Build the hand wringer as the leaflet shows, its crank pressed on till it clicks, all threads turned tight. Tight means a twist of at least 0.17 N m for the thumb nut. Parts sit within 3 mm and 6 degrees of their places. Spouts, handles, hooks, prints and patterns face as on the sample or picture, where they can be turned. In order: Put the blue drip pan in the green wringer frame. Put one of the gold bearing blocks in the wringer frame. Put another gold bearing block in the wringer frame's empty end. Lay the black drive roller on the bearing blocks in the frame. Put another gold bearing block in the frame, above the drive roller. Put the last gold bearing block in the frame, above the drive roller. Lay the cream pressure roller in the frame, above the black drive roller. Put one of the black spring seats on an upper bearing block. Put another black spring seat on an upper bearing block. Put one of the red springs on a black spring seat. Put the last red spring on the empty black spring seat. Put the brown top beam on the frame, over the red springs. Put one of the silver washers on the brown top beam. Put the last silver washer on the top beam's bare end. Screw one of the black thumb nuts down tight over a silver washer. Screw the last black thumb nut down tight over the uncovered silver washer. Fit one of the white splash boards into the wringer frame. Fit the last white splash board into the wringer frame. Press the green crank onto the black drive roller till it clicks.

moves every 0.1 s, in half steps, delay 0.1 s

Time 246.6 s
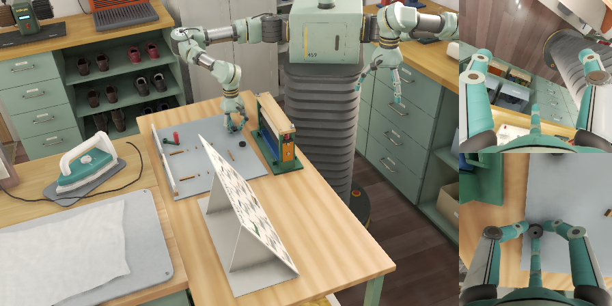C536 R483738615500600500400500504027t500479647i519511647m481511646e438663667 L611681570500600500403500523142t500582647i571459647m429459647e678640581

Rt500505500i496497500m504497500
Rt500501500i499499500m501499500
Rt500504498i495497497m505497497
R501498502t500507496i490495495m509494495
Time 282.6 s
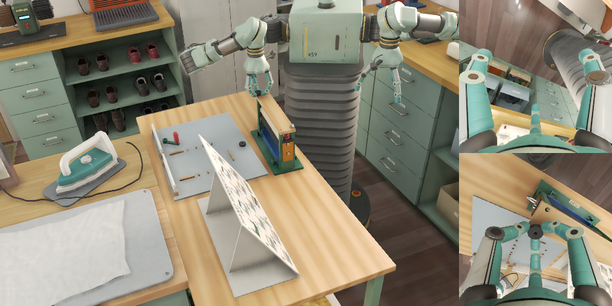C536 R509697609500600500524500403023t500481647i517510645m483509645e451670633 L611681570500600500403500523142t500582647i571459647m429459647e678640581

R500498500500492500500t500499500i501500500m499500500
R499498502500488500500t500498500i502501500m498501500
R499498502500466500500t500497500i503502500m497502500
R501498502500438500500t500496500i504503500m496503500
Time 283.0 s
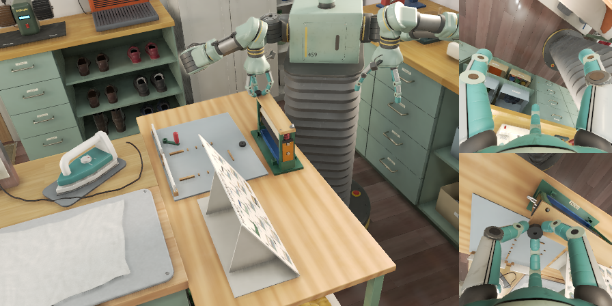C536 R509697609500600500529500404026t500478647i518510646m482509646e451669633 L611681570500600500403500523142t500582647i571459647m429459647e678640581

R501496502500406500500t500494500i505503501m496503501
R501496504500382500500m496503501
R501496504500368500500i503502501
R501498502500364500500
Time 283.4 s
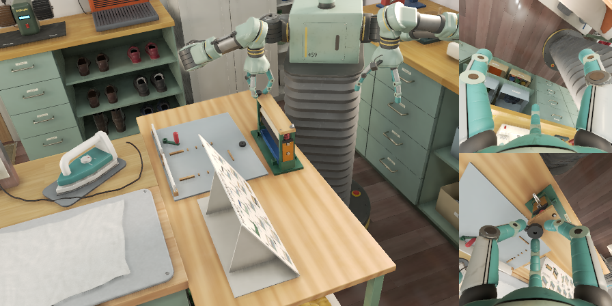C536 R509697609500600500576500435038t500472647i523513646m477513646e449664635 L611681570500600500403500523142t500582647i571459647m429459647e678640581

R501498502500362500500m499501500
R501498502500362500500
R499498502500362500500
R499498502501362498500
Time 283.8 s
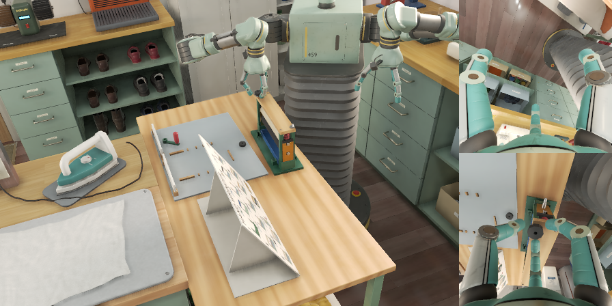C536 R509697609499600500599501512040t500472647i524514647m476514646e448659637 L611681570500600500403500523142t500582647i571459647m429459647e678640581

R501498502501362498500
R501496502500362500500
R501498502498362499500
R501498502498362499500
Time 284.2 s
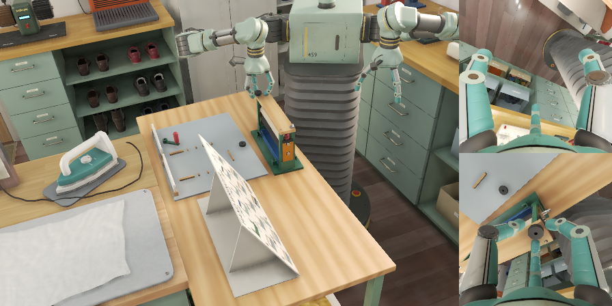C536 R509697609500600500558500581040t500472647i524514647m476514646e448654639 L611681570500600500403500523142t500582647i571459647m429459647e678640581

R501498502500362500500
R501496502500362500500e499486504
R499496502500362500500
R499498502500362500500
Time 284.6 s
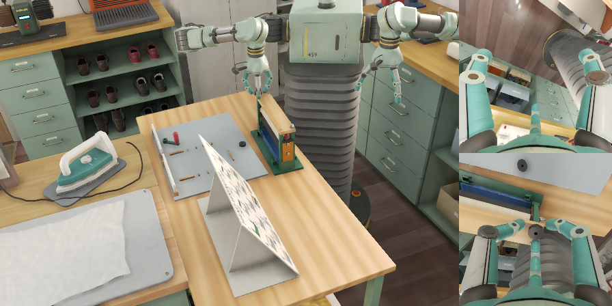C536 R509697609500600500479500598040t500472647i524514647m476514646e447651640 L611681570500600500403500523142t500582647i571459647m429459647e678640581

R499498502500362500500
R501498502500362500500
R501496502500362500500
R501496502500362500500
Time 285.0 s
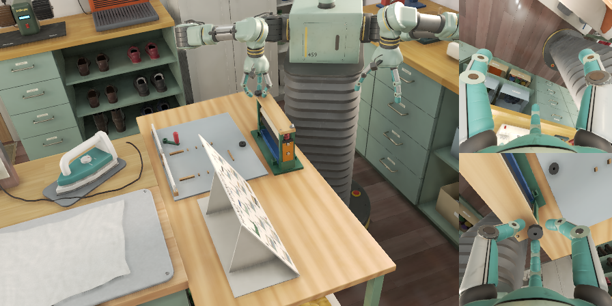C536 R508697609500600500414500551040t500472647i524514647m476514646e447647642 L611681570500600500403500523142t500582647i571459647m429459647e678640581

R501498502500360500500
R501498502500362500500
R501498502501362498500
R501498502501366498500
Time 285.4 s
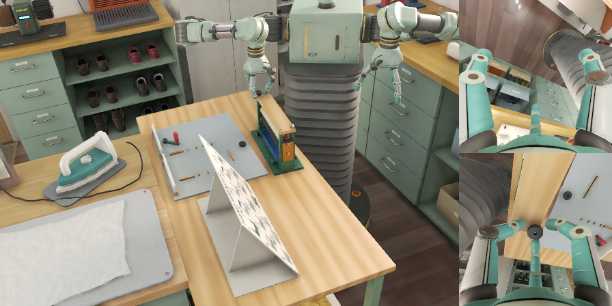C536 R509697609500600500404500471040t500472647i524514647m476514646e447644643 L611681570500600500403500523142t500582647i571459647m429459647e678640581

R501498502500384500500
R501498502500410500500
R501498502500446500500
hold
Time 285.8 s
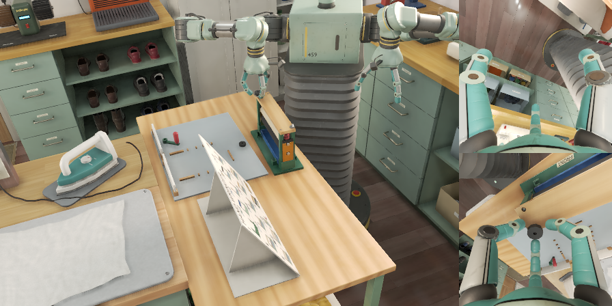C536 R509697609500600500443500418040t500472647i524514647m476514646e448642643 L611681570500600500403500523142t500582647i571459647m429459647e678640581

hold
hold
hold
Rt500506500i496497500m504498500
R501496502500504500500
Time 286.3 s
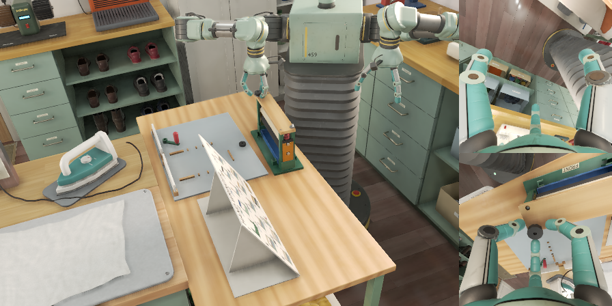C536 R509697609500600500448500415038t500473647i523513647m476513646e448642643 L611681570500600500403500523142t500582647i571459647m429459647e678640581

Rt500506500i495497500m504498500
R501498502500506500500t500505500i495498500m504498500
Ri496498500m504498500
R499498502500508500500t500503499i497499499m502499499
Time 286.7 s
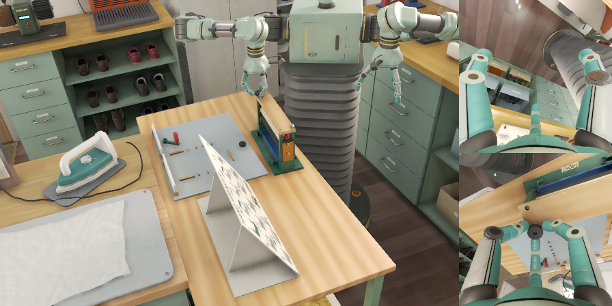C536 R509697609500600501445501416026t500480647i518510647m481511647e448643643 L611681570500600500403500523142t500582647i571459647m429459647e678640581

R499498502500522500500t500505497i494497497m505497497
R499498502500542500500t500504498i497498498m503498498
R499498502500566500500i496498498m503498499
R499496502500582500500t500505498
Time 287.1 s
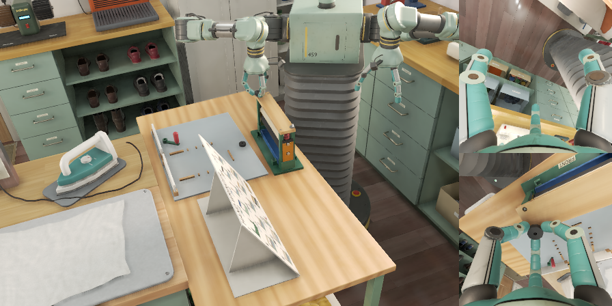C536 R509697609500600501429501430024t500480646i517509646m483510645e447643643 L611681570500600500403500523142t500582647i571459647m429459647e678640581

R501496502499592502500i495498498m504498499
R501496502499592502500
R501498502499580502500
R499498502498562499500m504497498
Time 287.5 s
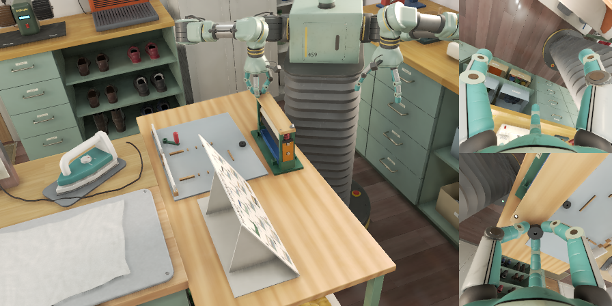C536 R509697609500600501403500476023t500481646i517509646m483510646e447645642 L611681570500600500403500523142t500582647i571459647m429459647e678640581

R499496502498538499500
hold
hold
hold
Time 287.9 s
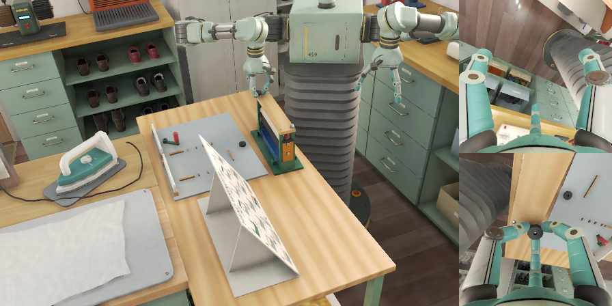C536 R509697609500600500400500492023t500481646i517509646m483510646e447646642 L611681570500600500403500523142t500582647i571459647m429459647e678640581

R501498502500524500500
R501498502500550500500
R501498502500582500500
R501496502500602500500
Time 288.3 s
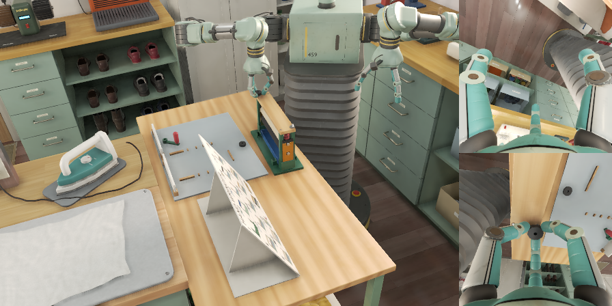C536 R509697609500600500401500517023t500481646i517510646m483510646e447647642 L611681570500600500403500523142t500582647i571459647m429459647e678640581

R501496502500614500500
R501496502500620500500i494497498
R501496502500620500500t500506498i493497497m505496497
R501498502500620500500i492496497m506495497
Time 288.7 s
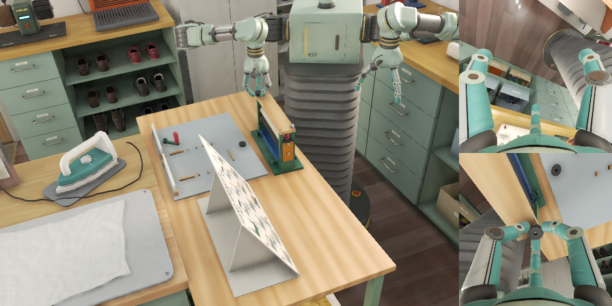C536 R508697609500600500435500576023t500481646i517510646m483510646e447650641 L611681570500600500403500523142t500582647i571459647m429459647e678640581

R501496502500620500500t500506498m507495497
R501496502500620500500
R501496502500620500500
R501498502500616500500
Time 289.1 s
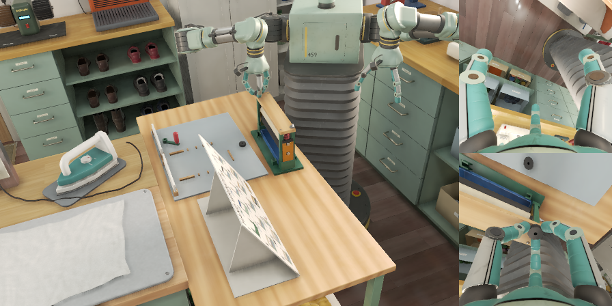C536 R508697609501600500501500600022t500481646i517510646m483510646e447653640 L611681570500600500403500523142t500582647i571459647m429459647e678640581

R501498502500600500500
R501496502500578500500
R502496501500546500500t500505498i493497497m505496497
Rt500504499i495498498m504496498
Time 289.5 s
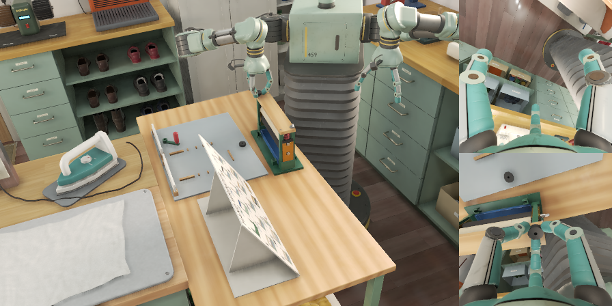C536 R508697609500600500550500587022t500481646i517509646m483510646e447656639 L611681570500600500403500523142t500582647i571459647m429459647e678640581

R502496501500506500500
hold
Ri494497497
R501498502499504502500t500503498m503497498
R501498502499524502500i495498498
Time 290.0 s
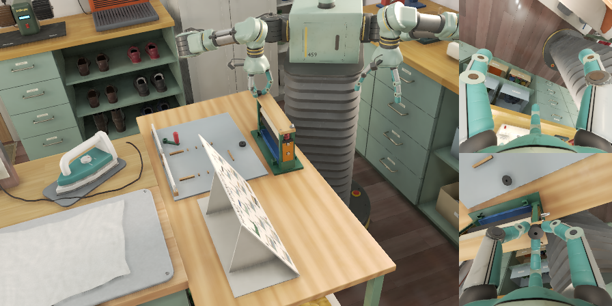C536 R508697609500600500552500585023t500481647i517510647m483510646e448656639 L611681570500600500403500523142t500582647i571459647m429459647e678640581

R501498502500550500500t500503499
R502496501500580500500t500504499m504496498
R501496502500602500500i494498498
R502496501500614500500i494498497
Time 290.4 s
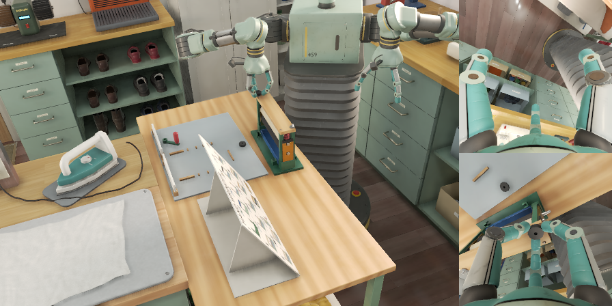C536 R508697609500600500577500564023t500481647i517510647m483510646e448658638 L611681570500600500403500523142t500582647i571459647m429459647e678640581

R502498501500618500500i492497497m505495498
R502498501500620500500i493497497m504495498
R501498502500620500500t500505498i492498497
R501496502500622500500
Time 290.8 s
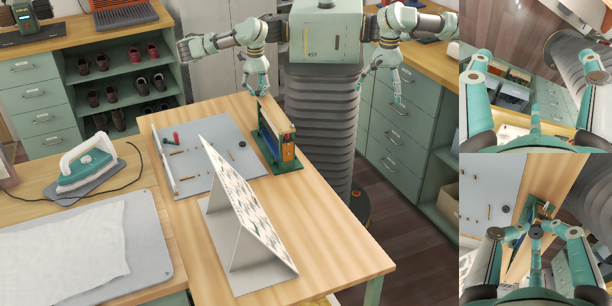C536 R508697609500600500600500499023t500481647i518509647m484511646e449662636 L611681570500600500403500523142t500582647i571459647m429459647e678640581

R501496502500620500500i491499497e502510492
R501498502500620500500t500503499i493501498m501495499
R501498502500618500500i492502497m501494498
R501498502500602500500t500504498i491502497m501493498
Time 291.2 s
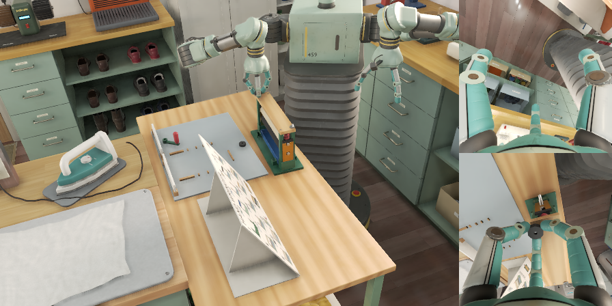C536 R508697609500600500575500434023t500481647i518509647m485512646e449665635 L611681570500600500403500523142t500582647i571459647m429459647e678640581

R501498502500578500500i492500497
R502496501500546500500t500506498i491500497m504495498
R502496501t501506497i489500496m505494497
hold
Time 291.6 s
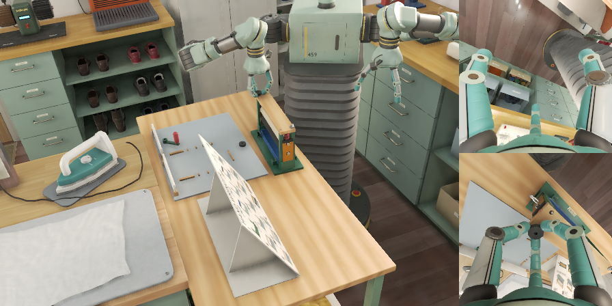C536 R509697610500600500540500408022t500481647i518507646m484510646e450667634 L611681570500600500403500523142t500582647i571459647m429459647e678640581

Ri489502497
hold
Rt500504499i493500498m504495498
Rt500501499i497501499m501498499
R500498500500496500500t500499500i501501500m499500500
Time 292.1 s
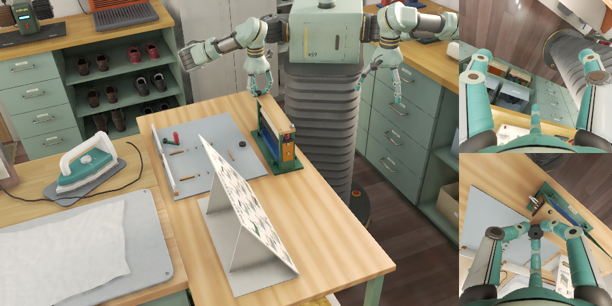C536 R509697609500600500539500408023t500481647i518507646m484510646e450667634 L611681570500600500403500523142t500582647i571459647m429459647e678640581

R500498500500494500500t500498500i502502500m498501500
R501498502500490500500t500497500i502503500m497502500
R501498502500470500500t500496500i503503500m496502500
R501498502500446500500t500493500i505505500m495503501
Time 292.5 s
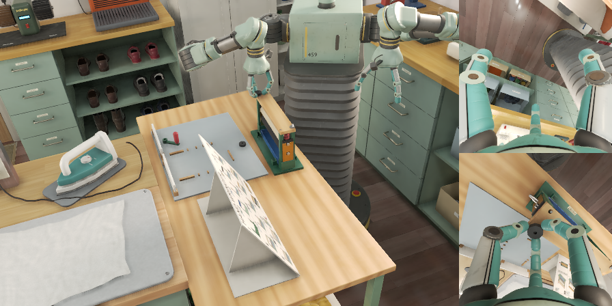C536 R509697609500600500545500411029t500477647i520509646m481512646e450667634 L611681570500600500403500523142t500582647i571459647m429459647e678640581

R501496502500414500500t500495500i504504500m496502501
R501496502498392499500m497501501
R501498504500378500500i501502500
R501498504500374500500m498500500
